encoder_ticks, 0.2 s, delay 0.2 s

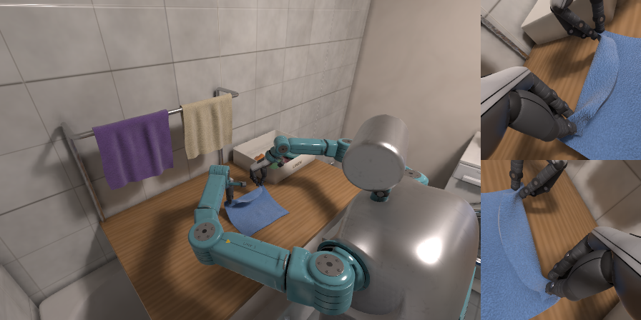R joints 98 31 -81 81 80 -60 14, 639 -101 78, -8 2 -100, 79 61 -5, 1, tips 14 34 126, 21 50 126, 4 51 126. L joints 96 27 -78 78 80 -62 9, 640 73 79, -8 -2 -100, -74 67 4, 3, tips 15 -33 126, 21 -52 126, 4 -51 127. Torso joints 185. Base. Camera 4 574 762, 64 -57 -51, -67 -74 -1
3163,2404,1123,2972,2957,1360,2205,1,14,34,126,21,50,126,4,51,126,3144,2354,1156,2931,2962,1347,2148,3,15,-33,126,21,-52,126,4,-51,127,185,0,0,2048

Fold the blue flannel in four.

3172,2416,1123,3017,2942,1346,2255,0,17,49,121,20,42,123,5,47,124,3150,2371,1163,2958,2971,1335,2147,0,16,-49,122,20,-43,123,4,-45,124,185,0,0,2048
